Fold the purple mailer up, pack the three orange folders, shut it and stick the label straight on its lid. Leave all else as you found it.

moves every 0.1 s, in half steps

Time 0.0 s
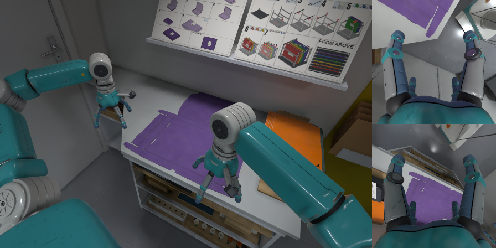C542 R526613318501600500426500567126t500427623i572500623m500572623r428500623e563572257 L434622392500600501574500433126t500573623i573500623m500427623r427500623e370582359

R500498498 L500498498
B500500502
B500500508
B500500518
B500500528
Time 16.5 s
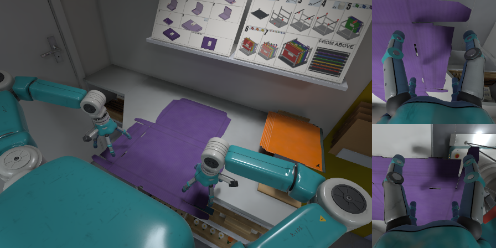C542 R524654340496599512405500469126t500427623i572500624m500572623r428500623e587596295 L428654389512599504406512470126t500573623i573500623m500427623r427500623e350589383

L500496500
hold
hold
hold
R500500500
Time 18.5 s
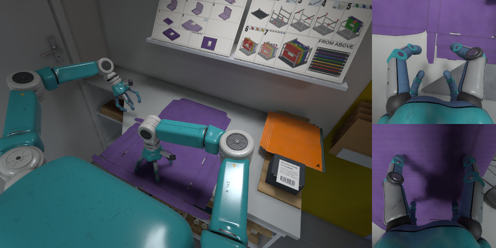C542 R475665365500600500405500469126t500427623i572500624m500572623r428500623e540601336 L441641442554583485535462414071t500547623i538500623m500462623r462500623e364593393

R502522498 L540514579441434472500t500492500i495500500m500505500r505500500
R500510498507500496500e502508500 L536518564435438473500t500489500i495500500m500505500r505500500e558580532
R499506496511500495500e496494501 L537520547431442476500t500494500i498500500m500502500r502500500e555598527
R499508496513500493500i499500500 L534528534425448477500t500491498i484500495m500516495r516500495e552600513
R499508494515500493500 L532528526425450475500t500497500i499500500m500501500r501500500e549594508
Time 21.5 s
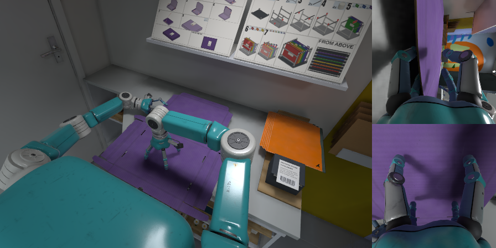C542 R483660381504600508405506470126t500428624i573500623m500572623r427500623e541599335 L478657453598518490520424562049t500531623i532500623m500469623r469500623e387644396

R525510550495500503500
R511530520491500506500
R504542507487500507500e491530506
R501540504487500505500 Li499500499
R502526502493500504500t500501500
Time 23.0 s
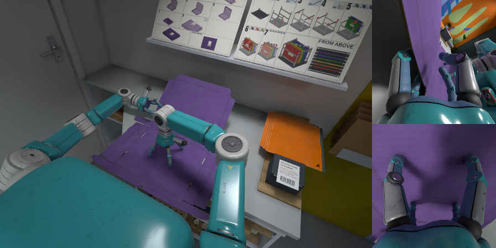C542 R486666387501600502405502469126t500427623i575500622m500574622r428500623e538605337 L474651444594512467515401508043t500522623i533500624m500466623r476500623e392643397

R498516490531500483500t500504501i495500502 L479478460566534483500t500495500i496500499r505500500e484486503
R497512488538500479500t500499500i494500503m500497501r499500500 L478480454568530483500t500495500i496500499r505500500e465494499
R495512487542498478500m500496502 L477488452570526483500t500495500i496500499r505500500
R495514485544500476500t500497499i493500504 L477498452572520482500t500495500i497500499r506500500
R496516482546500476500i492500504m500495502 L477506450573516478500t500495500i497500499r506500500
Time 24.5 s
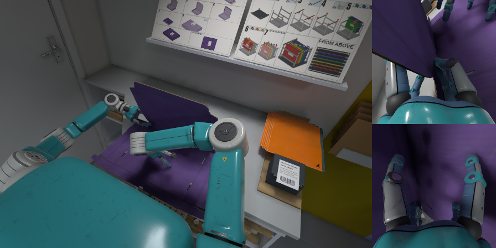C542 R483657382529577557412545483126t500427623i574500623m500573623r427500623e533589335 L463654422590528466467492406021t500506623i542500623m500472622r493500623e370655386

R496482482i485500505 Lt500497499
R497474488i492500502
Ri506500498m500502499 Li495500500
Ri510500497m500505498
hold
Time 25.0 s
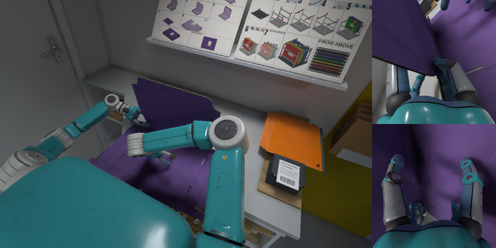C542 R483654381530575559413547484126t500427623i569500625m500570624r427500623e532587334 L463655422590527466466493406020t500506623i539500623m500473622r492500623e369655386

R500498498502500500500 Lm500501500
Rm500502499
R500498498i501500499
L500500498
hold
hold
hold
Lt500498498r505500497
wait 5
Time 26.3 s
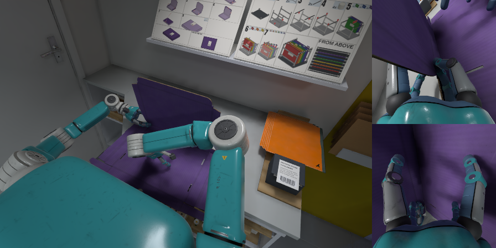C542 R483654380530574560413547485126t500427623i572500623m500573623r427500623e532587334 L463655422590527466466493406019t500506622i539500623m500474622r492500623e369656386

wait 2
Lr504500498
Rt500501500i499500500m500499500r501500500
R514494479498498502500t500510500i491500500m500490500r509500500 Lt500498499
R536490447498496509500t500513500i488500500m500488500r512500500
R552490427497494513500t500512500i489500500m500488500r511500500
R557490424495492515500t500508500i489500500m500489500r510500500
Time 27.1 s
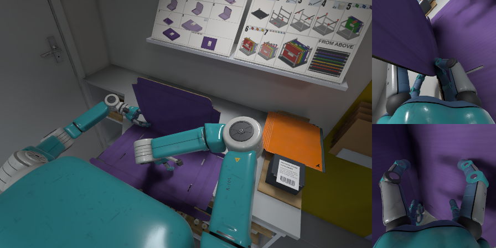C542 R488653373525576559412543482112t500437623i563500624m500563623r437500624e543585331 L463655422590527466466493406019t500506622i539500623m500474622r492500623e369656386

R567492434488490521500t500506500i489500500m500488500r510500500
R579498448482490531500t500505500i489500500m500488500r510500500e637508417
R587502458480490537500t500505500i489500500m500489500r510500500e640518392
R588502462478488540500t500506500i489500500m500488500r510500500
R588504464476488542500t500507500i489500500m500488500r511500500 Lt500499498
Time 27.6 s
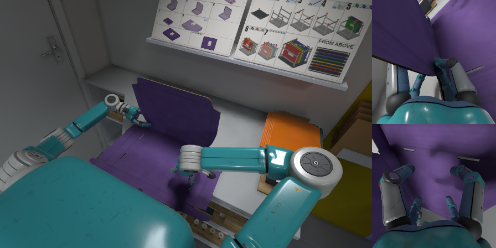C542 R510653357494588547406511468084t500448623i546500623m500545623r452500624e578588305 L463655422590527466466493406019t500506622i539500623m500474622r492500623e369655386

R589506468475488544500t500508500i488500500m500488500r511500500
R580516482476490548500t500509500i488500500m500488500r512500500 Lr503500498
R564528500475494553500t500508500i488500500m500488500r512500500 L500500500t500498499
R541532507480496541500t500511500i487500500m500487500r513500500 L500500500
R515526503t500512500i489500500m500494500r514500500
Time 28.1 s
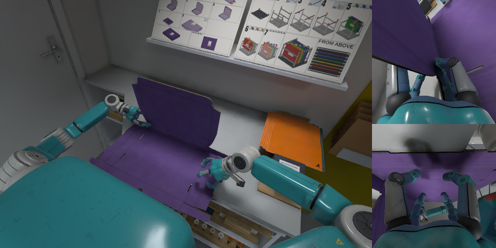C542 R528659353453584525414463464055t500460623i530500624m500528624r468500624e593600281 L463655422590527466466493406020t500507621i539500623m500474622r493500622e370656386

R500522498t500512500i494500500m500494500r507500500
R498522498t500513499i496500499r506500499
R500524498500500500500t500505498i492500497m500491497r509500497 L497502495516504497500
R497528497t500513494i476500488m500476488r525500488 L493508487539512491500
R495526495t500519490i466500478m500465477r535500477 L492512481555516488500
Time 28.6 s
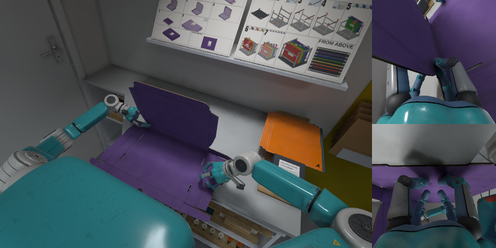C542 R529665354452584526415462463022t500481619i516500620m500516621r484500621e594603281 L462656421589529466463507407020t500507621i540500623m500474622r493500622e369656385

R494520493t500517491i469500477m500469476r532500476 L492514481559518487500
Rt500508497i483500488m500482487r517500487 L492516481557518490500t500499499
Rt500487509i520500509m500515507r483500508 L492516483558520491500
Ri524500510m500515508 L493518485558522495500
R498504498t500485509i527500510 L493518485559522499500
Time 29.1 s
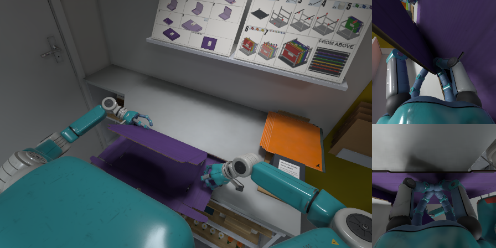C542 R528666353451584525415461464010t500490616i508500617m500514620r487500620e594603282 L460661417586539468451554432020t500507621i540500623m500474622r492500622e366659382

Rt500484509i527500509 L495514489543516501500
Rt500482509i528500509 L499506494519508502500
Rt500481508i530500508 L503496503487496505500
Rt500479508i531500508 L507484513453486508500
Rt500478508i532500507 L511476520433478511500
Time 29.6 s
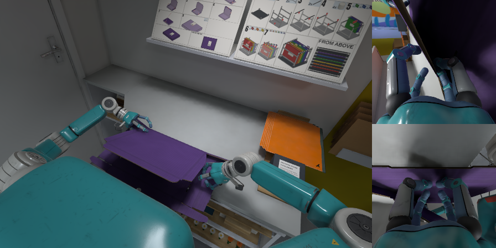C542 R528665353451583526415462463022t500486620i514500620m500521623r479500623e594603282 L460661416585542468448554433020t500507621i539500623m500474622r492500622e367658383

Rt500477508i533500507 L513474524427476512500
Rt500476507i534500506 L514476526425476514500
Rt500475507i534500506 L514478526428476518500e516480519
Rt500474506i534500505 L514482528429478522500e517474523
Rt500473506i534500505 L515486531430482528500
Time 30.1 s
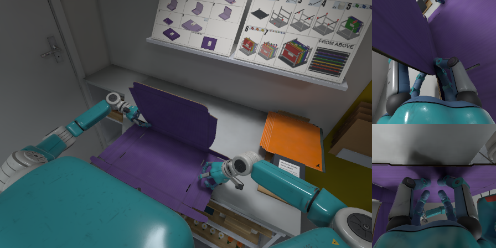C542 R528664354451583526415462463024t500483621i518500621m500521623r479500623e594603282 L463656422587531463462495408020t500507621i536500623m500474622r492500623e372653388

R503510493t500473506i534500505 L517492533431486531500
R503492493i534500505 L517494533432490533500
R503488495t500477504e498484498 L513494524448494526500
Rt500485502i523500502e498488500 L506496509478496513500
Rt500493500i515500501
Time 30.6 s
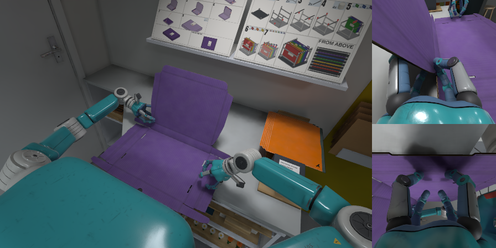C542 R528661354451583525415461464044t500464627i537500627m500521623r479500623e593600281 L467655430584529454480438424020t500507621i535500623m500474622r492500622e382647394

Rt500498500i510500501
Rt500502500i506500501
Rt500505499i503500500
Rt500508499i499500500
Rt500510498i497500500
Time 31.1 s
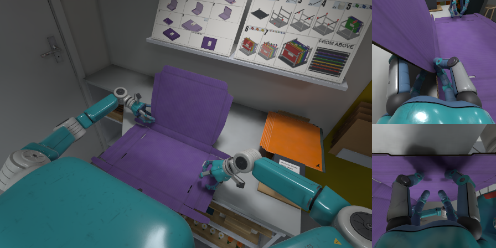C542 R528661353451584525415461464041t500467626i536500626m500521623r479500623e593600281 L467654430584529454480438424020t500507621i535500623m500474622r492500622e382647394

Rt500510498i495500500
R500502498t500508498i494500499
Ri492500499
Ri491500498
Ri491500498
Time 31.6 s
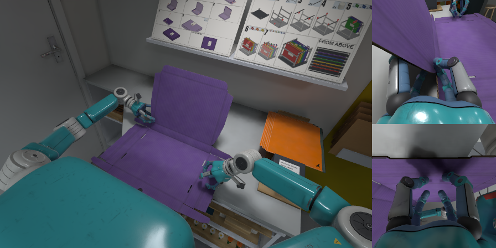C542 R528662353451584524415461464030t500478623i528500625m500521623r479500623e593600281 L467654430584529454480438424020t500507621i535500623m500474622r492500622e382647394

hold
hold
Ri498500499
R502482502500500498500 L500498500498500500500t500499500i499500500r502500499
R511446506498500492500 L500498502493500504500t500506501i495500500m500501500r495500500
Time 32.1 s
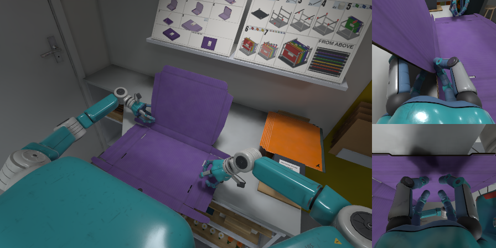C542 R528661353452584524415462464030t500478623i522500623m500521623r479500623e593600281 L467654430584529454480438424020t500507621i535500623m500474622r492500622e382647394

R524424515497500484500 L500498502487498507500t500514501i490500500m500503501r486500501
R543430529492502471500 L502498502485498507500t500517501i488500500r482500501
R560444542487502460500 L502500502489498506500m500503501r486500501
R570452546486502456500e467454554 L500500502495500503500t500506500
R560462538488500462500 L494496501497500503500r498500500
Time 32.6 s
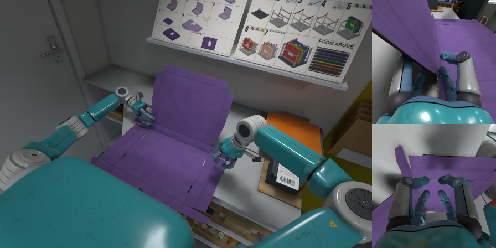C542 R544643363482597516406488467030t500478623i521500623m500521623r479500623e588589289 L467655431583529452485429431034t500524623i523500623m500477623r476500623e384645395

R531478520493500477500 L483490506493496506500i499500500
R509494504 L469488517487494507500t500499500
L451482527489496506500r501500500
L438478534493498504500t500499501
L434478535493498504500
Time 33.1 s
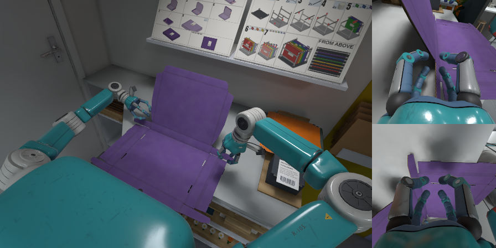C542 R547642365488598514406493468030t500478623i521500623m500521623r479500623e586586292 L455651438583529452491423437033t500524623i523500623m500477623r476500623e382641396

L447484528493498504500r501500500
L470488515t500499500
hold
L500498498
L500498498
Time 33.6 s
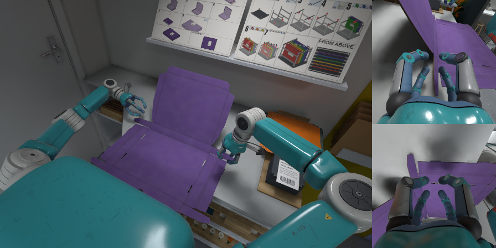C542 R547642365488598514406493468030t500478623i521500623m500521623r479500623e586586292 L450650441583529452492421439032t500523623i523500623m500477623r477500623e382638397

hold
R505502511494500499500 L498494498515506501500
R520510543477498499500 L491486498545524500500
R529516565467494499500 L487482499568536501500
R527518566467494499500 L486482501568538501500
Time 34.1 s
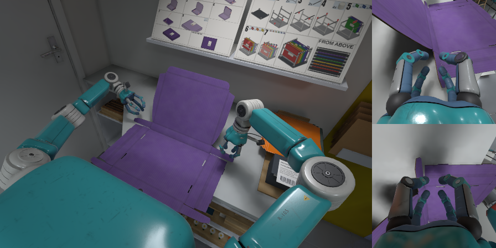C542 R551645375488599496407487467030t500478623i521500623m500521623r479500623e580589304 L448648441573547451479447418032t500523623i523500623m500477623r477500623e383633399

R525516558469496499500 L485480497564534500500e487468507
R521530549475496499500 L489480494566538500500e478468501
R516552535484498500500 L487482497572544501500
R512546518489500498500 L489484496574550500500
R506520507 L491486496572558501500
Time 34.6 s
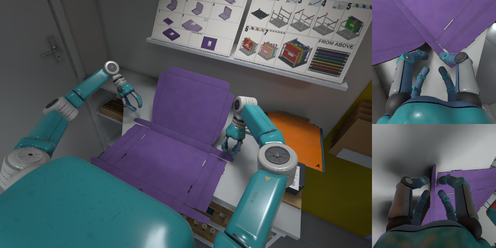C542 R556655384489597477407481467030t500478623i521500623m500521623r479500623e565600323 L444645440555576466443505418032t500523623i523500623m500477623r477500623e378625399

L495492497566564502500
R500498498502500500500 L500494500561568505500
L504500501553574509500
L506506499545580511500
L508508498537582512500
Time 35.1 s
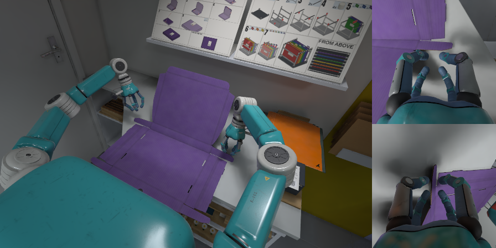C542 R556655384489597478407482467030t500478623i521500623m500521623r479500623e565600323 L444646441530593481405527483032t500523623i523500623m500477623r477500623e381620400

L510510500531586512500e530472506
L510514500523590511500e529468504
L505516497516590509500e529478504
L507520496508592507500e535484502
L507520494497592507500e546480502
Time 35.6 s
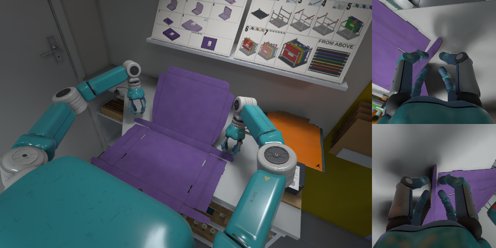C542 R556655384489597478407482467030t500478623i521500623m500521623r479500623e565600323 L446650441508598483420517558032t500523623i523500623m500477623r477500623e390614402

L507522494491592506500e551480501
L507522494491592506500e551482499
L503514495493570506500e538492498
L501502496497532503500e518498498
hold
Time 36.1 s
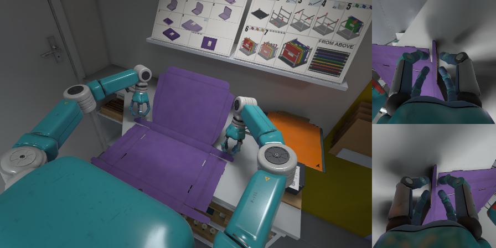C542 R556655384489597478407482467030t500478623i521500623m500521623r479500623e565600323 L447655440488597478471518594032t500523623i523500623m500477623r477500623e401610402

hold
R500502498 L500502498
R497522497500502500500 L499526494
R496544491e509516496 L496550491
R495540487 L493546487
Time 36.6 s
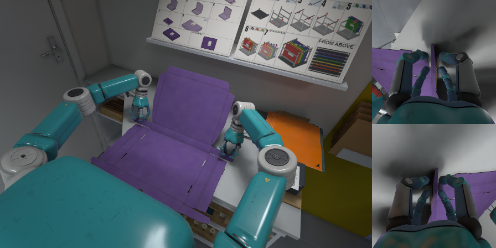C542 R555662383489597478407482468030t500478623i521500623m500521623r479500623e566602323 L447663439488597478471518594032t500523623i523500623m500477623r477500623e399614402

R493524485 L493526485
R495510489 L495508489500500498500
hold
R498498500
L498502498
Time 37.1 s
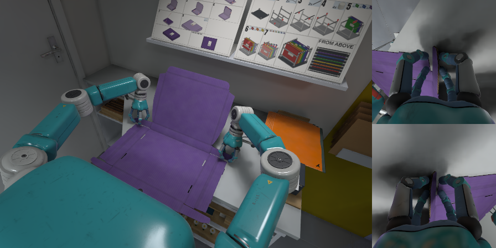C542 R554664382489597478407482468030t500478623i521500623m500521623r479500623e567603322 L446665437489597478471518594031t500522623i523500623m500477623r478500623e396615402

Lt500501501
Lt500502501
Rt500506500i495500500m500495500r504500500 Lt500496500i496500500m500505500r505500500
hold
Rt500506500i495500500m500495500r504500500 Li496500500m500505500r505500500
Rt500506500i495500500m500494500r505500500 Lt500496501i495500500m500505500r505500500
Rt500506500i495500500m500494500r505500500 Lm500505500r504500500
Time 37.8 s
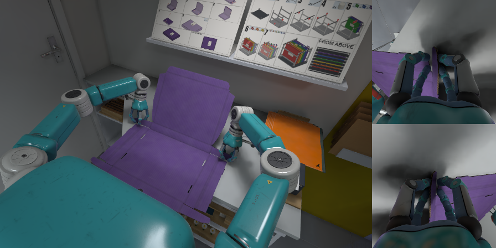C542 R554664382489597478407482468018t500485623i516500623m500516623r483500623e567603322 L446665437489597478471518594021t500517622i519500623m500482623r483500623e396616402

Rt500506500i495500500m500494500r505500500 Lt500497501i495500500m500505500r504500500
Rt500506500i494500500m500494500r505500500 Lt500496500i495500500m500506500r505500500
Rt500506500i494500500m500494500r505500500 Lt500496500i495500500m500506500r505500500
Rt500501499i496500499m500499499r505500500 Lt500496500i495500500m500506500r505500500
Ri499500499r505500500 Lt500496500i495500500m500502499r505500500
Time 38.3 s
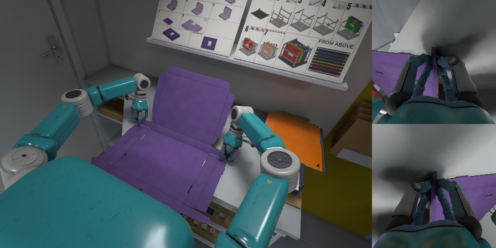C542 R554664382489597478407482468007t500490625i512500625m500511625r488500624e567603322 L446665437489597477471519594008t500511623i512500623m500489624r489500623e396616402

Rt500506497i493500497m500492497r504500498 Lt500501500i495500500m500501499r501500500
Rt500510496i488500494m500488495r508500495 L500500498t500499499i497500498m500505497r503500498
Rt500511496i487500494m500486494r509500494 Lt500495497i492500495m500511495r508500495
Rt500510495i488500494 Lt500493496i490500494m500513494r511500494
Lr510500495
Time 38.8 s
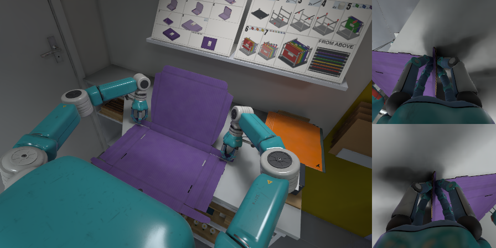C542 R554664382489597478407482468004t500492624i509500623m500509624r491500623e567603322 L446665437489597477471519594006t500510622i509500622m500491623r491500622e396616402

Li493500496
Lt500494497
R500496498 L497496497502498502500
L497496497502496502500
R500496498500502500500 L497496497
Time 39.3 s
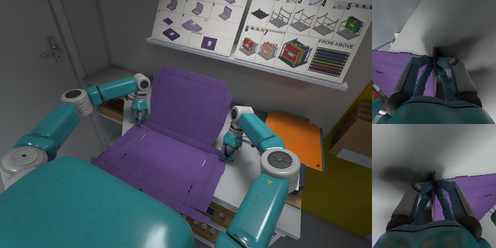C542 R554664381489597478407482468004t500492624i509500623m500509624r491500622e567603322 L446665437489597478470518594005t500509622i509500622m500491623r491500622e396616402

R491490488503522493500 L494490483506478501500
R475480469507554484500 L489480459515444505500
R458476458510578479500e537448453 L491478442524422505500e425486494
R451480462514586481500e526446458 L498480437525414501500e430484491
R444486469517588482500e515452466 L507486437524412497500e443488490
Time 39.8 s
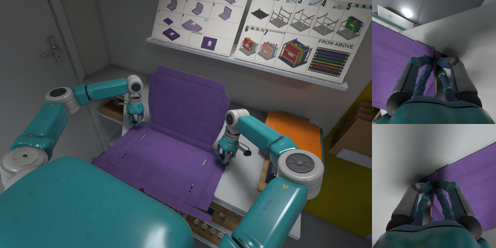C542 R547661374493599489402495518002t500492624i509500623m500508624r491500623e574594313 L444662427495599488426505568004t500509622i509500622m500492623r491500623e381613401

R441492474519588486500e504458479 L513492438523412495500m499509495
R440498480518590488500e492462492 L520498440521412493500
R440498489517590492500e480464504 L529500445519412492500
R441502501514588497500e466472522 L535504453513412493500
R443504512510590500500 L543506462507410492500
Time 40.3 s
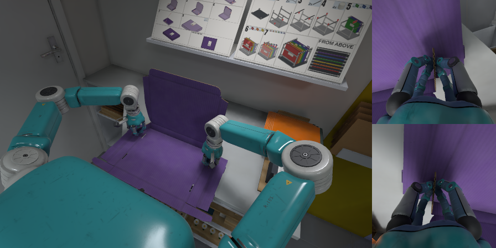C542 R532661371503600507446495584002t500493624i509500623m500508624r490500623e571583312 L451662412504600506400504492003t500508622i509500622m500492623r491500623e377612400

R445506522509592504500 L551506470504408491500
R452504531508592507500 L555506480502408489500i494501497m499509495r510501494
R457504538508592507500e449496538 L557504488500410490500
R460502543508590507500e447496536 L558502495500410490500
R471498535506568507500e459500527 L545502498500430492500
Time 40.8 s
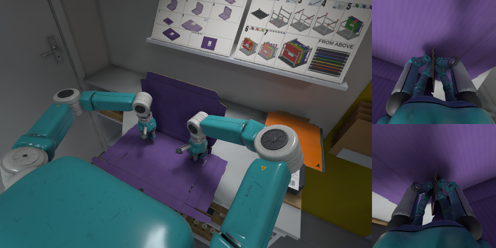C542 R520663379506599511521488597002t500493624i509500623m500508624r491500622e557582322 L464663408505599510435511425003t500508622i509500622m500492623r492500622e391616402

R487498515503532503500e482502512 L520500498499468496500i494501497m499510495r509501495
R504496491502486500500e509498494 L489498496500514500500i494501497m499510495r510501495
R523494466499440494500t500508496i490499494m500490494r509499495 L458496497503560505500i494501497m499510495r510501495
R537492453494414493500 L441494503502586508500i494501497m499510495r510501495
R545488455492404493500 L439490511498594511500t500496498i495501497m499509495r509501495
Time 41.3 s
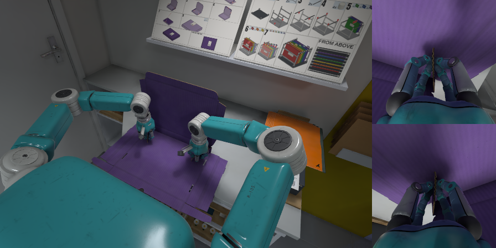C542 R522663377505599511506489599002t500493624i509500623m500508624r491500622e562582319 L461663408506599511424511436003t500508622i509500622m500492623r492500622e386615401

R554482466489404496500i490499495r508499496e551506460 L442484523496594511500t500495498i494501497m499510495r509501495
R560474475485406499500e543508464 L446476532490596512500i494501498m499510495r509501495
R546476486488428501500i490499495r508499496e528510478 L459476529490574510500i494501498m499510495r510501495
R523488495494464499500i490499495r508499496 L483486516495536505500i494501497m499510494r510501494
Ri491499495r508499496 Li494501497m498510494r510501494
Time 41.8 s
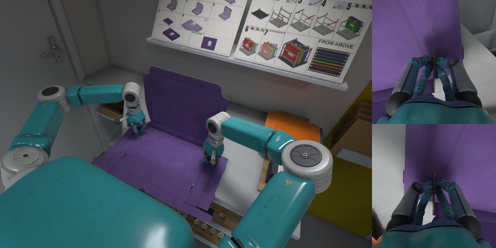C542 R534658371501600503441498581002t500492624i509500623m500508624r491500622e572584312 L450659414501600502400501499003t500508622i509500622m500492623r491500623e378612400

Ri491499495r508499496 L500496498i494501497m498510494r510501494
Ri491499495r508499495 Li495501497m498510494r510501494
Ri491499495r508499495 Li495501497m498510495r510501495
Ri491499495r508499495 Li495501497m498509495r510501494
Ri491498495r508499496 Li495501498m498509495r510501495
Ri491498495r508498496 Li495501498m498510495r510501495
Ri491498495r508498496 Li495501498m498510495r510501495
Ri491498495r508498496 Lt500494497i495501498m498510495r510501495
Ri491498495r508498496 Li495501498m498510495r510501494
Rt500506497i493499496m500492496r506499497 Lt500496498i496501498m499507496r508501496
Rt500502499i498500499m500497499r502500499 Lt500499499i499500499m500503498r503500498
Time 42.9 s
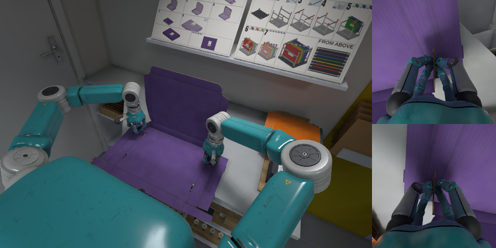C542 R534658371501600503441498581002t500492624i509500623m500508624r491500622e571584312 L450659414501600502400501499003t500508622i509500622m500492623r492500623e378612400

Rt500499500i501500500m500501500r499500500 Lt500501500i501500500m500499500r499500500
Rt500498500i502500500m500502500r498500500 Lt500502500i502500500m500498500r498500500
Rt500497500i503500500m500503500r497500500 Lt500503500i504500500m500497500r497500500
Rt500496499i504500499m500504499r496500499 Lt500504500i505500500m500496500r496500500
Rt500487499i513500500m500513499r486500500 Lt500514500i514500500m500485499r486500499
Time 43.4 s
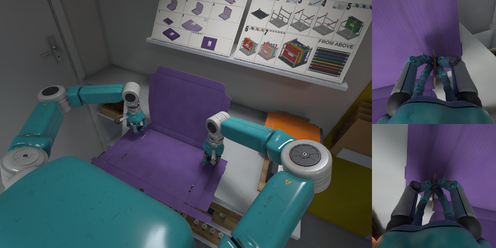C542 R534658371501600503441498581009t500489624i512500623m500511624r488500623e571584312 L450659414501600502400501499010t500512622i512500622m500488623r488500623e378612400

Rt500480499i520500500m500519499r479500500 Lt500520501i521500501m500479500r479500500
Rt500475500i525500500m500525500r474500501 Lt500522501i522500501m500477500r477500500
Rt500480500i520500500m500521500r480500501
Rr489500500 Lr491500500
hold
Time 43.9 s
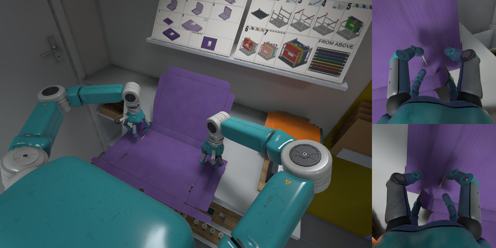C542 R534658371501600503441498581063t500461623i538500623m500537623r461500623e571584312 L450659414501600502400501499058t500536624i535500623m500464624r464500623e378612400

Rt500499500
Rr499500500
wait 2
R500494498 L498492498
R500476498 L498474498
R500454498 L500456500
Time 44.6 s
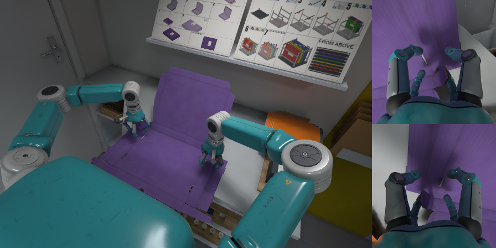C542 R534657371501600503441498581067t500460623i540500623m500540623r460500623e571583311 L450657414501600502400501499060t500537624i537500623m500463623r463500623e378611400

R498442498 L500442500
R500438498 L500438498
R500436498 L500436498
R500440500e492474492 L500440498
R498462498e493482495 L500462498
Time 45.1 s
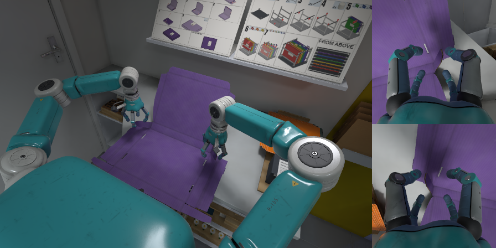C542 R534641371501600503441498581067t500460623i540500623m500540623r460500623e570577308 L450641414501600502400501499060t500537624i537500623m500463623r463500623e379604400

Re498494498
hold
hold
R536474457511474502500 L523498454509494494500
R572452417521450504500 L545500408520488487500e515488503
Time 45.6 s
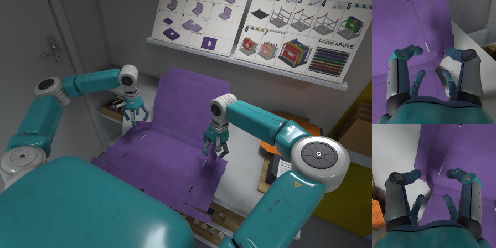C542 R536638368501600506435496576067t500460623i540500623m500540623r460500623e574576303 L451641411503600505400503497060t500537624i537500623m500463623r463500623e380603400

R591446400527442502500e581500345 L557496385523484485500
R591452410527444500500e564512343 L554498390521482483500
R604468442528452498500e545526361 L553502396521482483500
R626488466529460494500 L556500391521484485500
R632498487528468490500 L554500392521484485500
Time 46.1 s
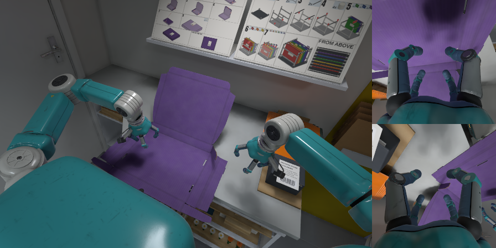C542 R565628350493595531408482534067t500460623i540500623m500540623r460500623e590580264 L468641381515595527403520485060t500537624i537500623m500463623r463500623e396599401

R633504501528474490500 L553500394519482484500e622466479
R633508508528476490500 L553500396519482484500e627444462
R634508505528476488500 L552500401519484484500e623430444
R634508505528476488500 L531500436512490489500e580452454
R634508505530476489500
